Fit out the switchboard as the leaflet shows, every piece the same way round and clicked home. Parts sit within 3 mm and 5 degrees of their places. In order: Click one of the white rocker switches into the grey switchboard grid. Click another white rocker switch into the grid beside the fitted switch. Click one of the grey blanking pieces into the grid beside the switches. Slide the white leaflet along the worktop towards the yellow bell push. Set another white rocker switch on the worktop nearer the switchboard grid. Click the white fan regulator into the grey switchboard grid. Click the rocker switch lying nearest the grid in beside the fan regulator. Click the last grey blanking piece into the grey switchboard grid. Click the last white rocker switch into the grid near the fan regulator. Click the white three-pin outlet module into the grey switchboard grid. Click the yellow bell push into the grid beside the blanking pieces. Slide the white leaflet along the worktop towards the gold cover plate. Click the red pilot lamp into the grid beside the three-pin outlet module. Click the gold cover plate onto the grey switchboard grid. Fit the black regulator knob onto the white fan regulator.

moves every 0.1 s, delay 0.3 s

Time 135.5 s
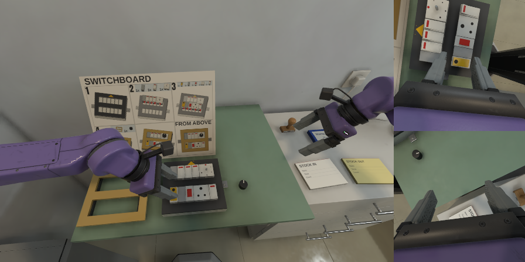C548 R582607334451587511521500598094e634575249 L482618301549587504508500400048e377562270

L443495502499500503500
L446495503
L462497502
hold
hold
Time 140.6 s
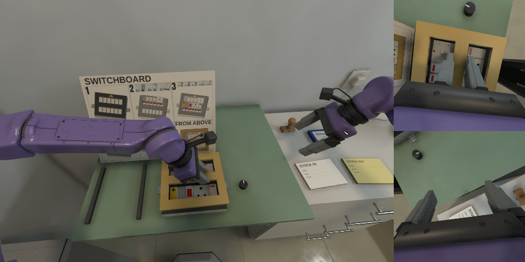C548 R582607334452587511522500598094e634575249 L507621310546589503507500400024e401557293

L500507499
hold
hold
hold
hold
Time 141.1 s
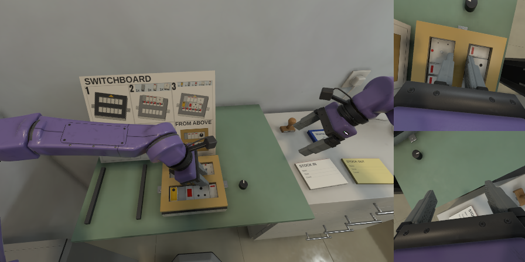C548 R582607334452587511522500598094e634575249 L507625310545589503507500400024e402558294

L500503498
hold
L499503499
hold
L499501501
L499501502500500500500
L500501502
hold
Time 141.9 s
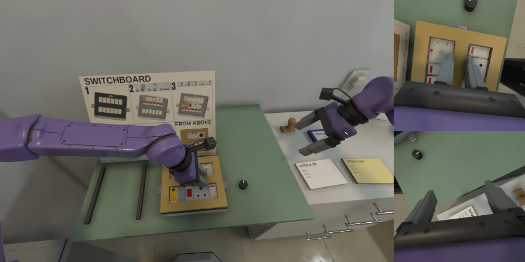C548 R582607334451587511522500598094e634575249 L507625310545589503507500400024e401559294

L501501501
L501501500
L501501499
hold
L500501500
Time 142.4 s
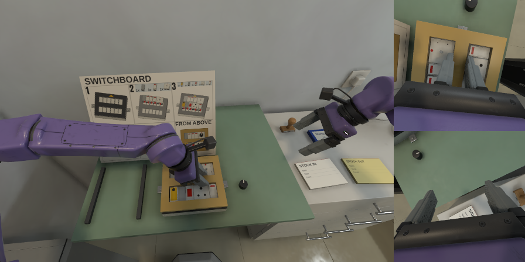C548 R582607334452587511522499598094e634575249 L507625310545589503507500400024e401559294

hold
hold
L500501500500500500510
L500500500500500500506
hold
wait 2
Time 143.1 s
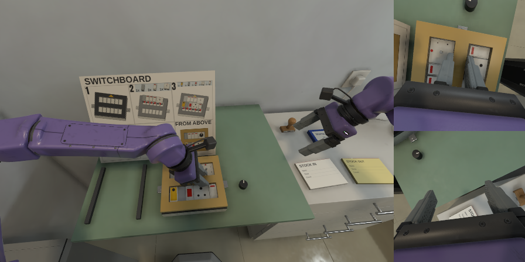C548 R582607334452587511522500598094e634575249 L507625310546589503507500400029e401559294

hold
L488494499
L479489499500500500470
L479489498
hold
hold
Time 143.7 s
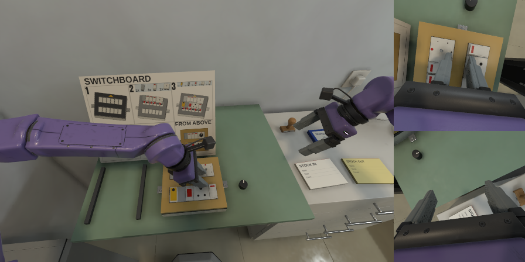C548 R582607334451587511522500598094e634575249 L505624310545589503506500400029e400559293

L501501501
L501504501
L500508500
L499510500
L499510500
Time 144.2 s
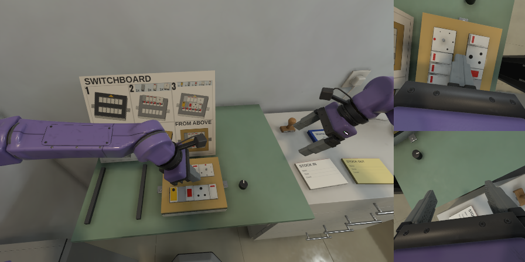C548 R582607334451587511522500598094e634575249 L501623309545589503507500400000e395558290

L500510500500499500500
L500510500
L500510500
L500512500
L500513500
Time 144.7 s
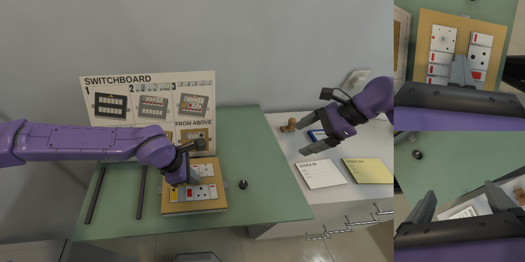C548 R582607334452587511522500598094e634575249 L501626310546589503507500400000e396559291

hold
hold
L501491500
L504474500499499501500
L517469501500494499500
L529478501501487498515e522489512
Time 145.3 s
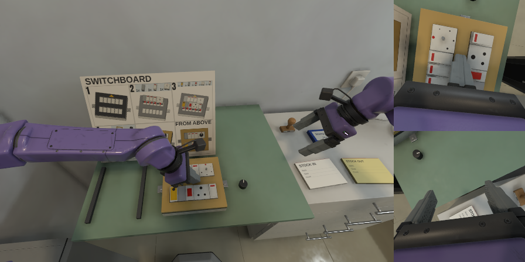C548 R582607334452587511522499598094e634575250 L501627310546589504507501400000e396560291

L540493501501482497500
L545500502501480497515
L547503503501479497500
L547504503502479496515
L546504502502479496500
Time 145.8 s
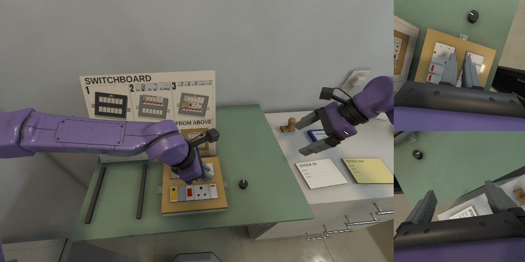C548 R582607334452587511522499598094e634574250 L511618310546588511522501403028e402555294

L546504502502479496500
L546503503502478496500
L544503503502480496500
L531502502502486497500
L515501500
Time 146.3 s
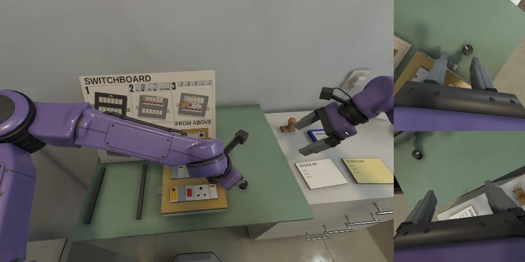C548 R582607334452587511522500598094e634574249 L532620311544586527552500414044e424553302

hold
hold
hold
L500513500
L500525500
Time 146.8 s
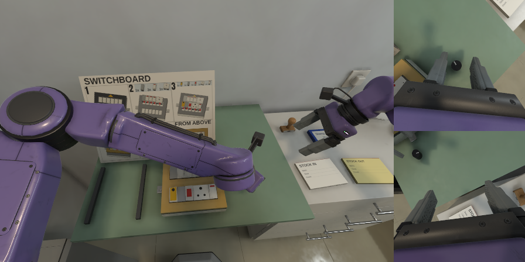C548 R582607334451587511521500598094e634574249 L541621311542584535564500423044e438552303

L500533500
L499531500500499500500
L499525500
L500517500
L500510500
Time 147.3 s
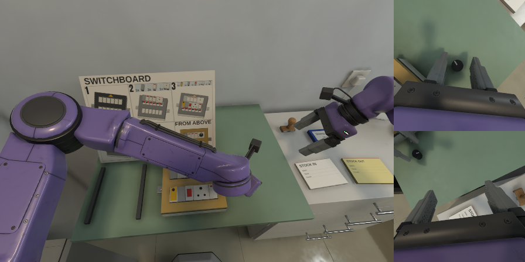C548 R582607334452587511522500598094e634575249 L541629312542584535564500423044e439556304

hold
hold
L499500500500500500460
L499500500500500500460
L500500500500500500460
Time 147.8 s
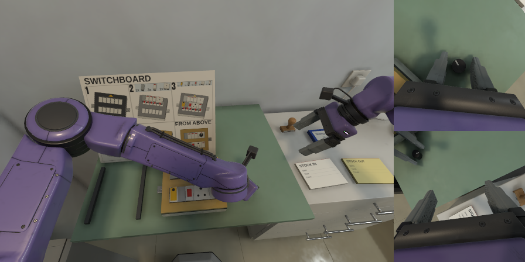C548 R582607334452587511522500598094e634575249 L541635312542584535565500424044e441559305

hold
hold
hold
L499476500
L497455501
L483447505500496500500
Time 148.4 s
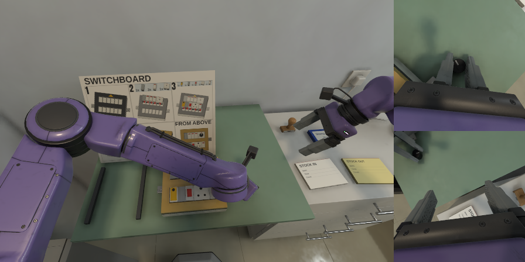C548 R582607334452587511522500598094e634575249 L541635312542584535565500424026e441559305

L466458509499492501500
L449475515499489500500
L439489519500487500500
L436502519500486500500
L440508518500486501500
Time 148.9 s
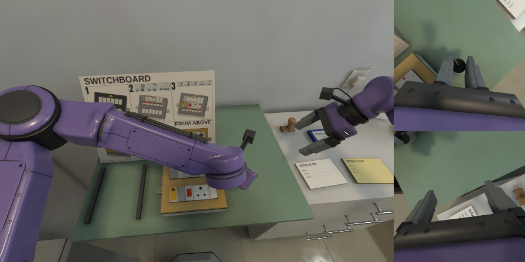C548 R582607334451587511521500598094e634575249 L536620313540584537568500426026e434552303

L459508511
L479505506499495501500
hold
hold
L500500500
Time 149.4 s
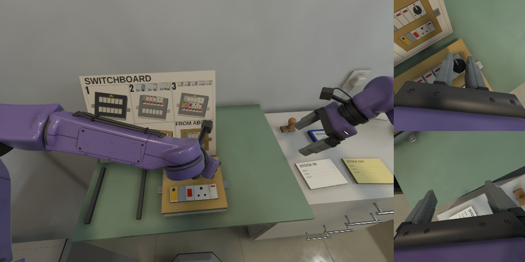C548 R582607334452587511521500598094e634575249 L512619321533584544580500440026e413550297

hold
L499503499
L499506499
L500508500
L500509500
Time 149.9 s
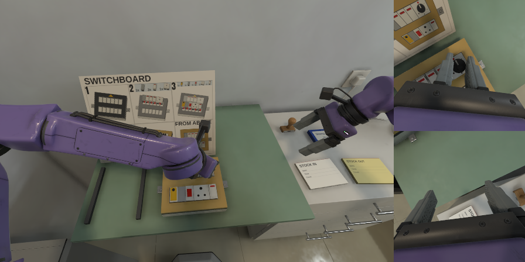C548 R582607334452587511522500598094e634575249 L511619321532584543581500441026e412550297

L500509500
L500510500
L500509500
L500509500
hold
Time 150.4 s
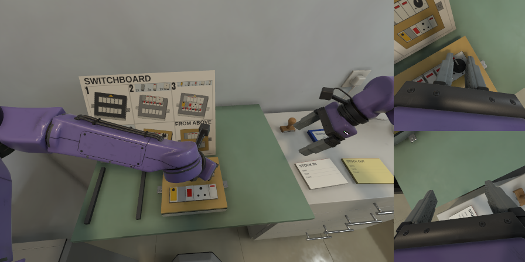C548 R582607334452587511522500598094e634575249 L510623321532584543581500441026e413552298

hold
L499504501499500501500
L499501501
hold
hold
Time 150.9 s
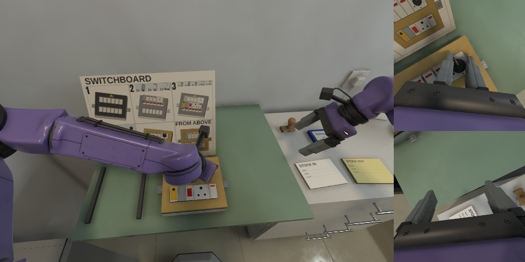C548 R582607334452587511522499598094e634575250 L511624322532584544581500441026e413552299

hold
L499501501500500500512
hold
hold
L500499500
hold
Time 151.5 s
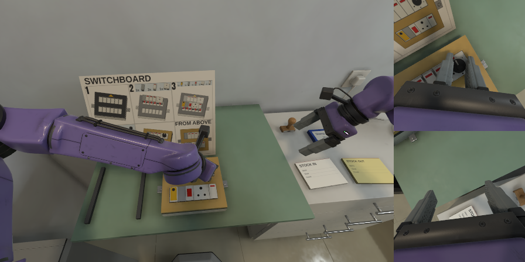C548 R582607334452587511522499598094e634575249 L510624321532584544581500441031e413552298

hold
hold
hold
L500491500
L497482499500501500500
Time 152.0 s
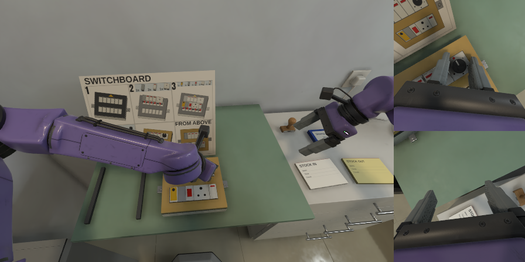C548 R582607334452587511522500598094e634575249 L510624321532584544581500441038e413552298

L482476497500505500500
L464477494500509500519
L450479492500512501500
L446479491499514501532
L445479491499514501500
L447479491499515500519
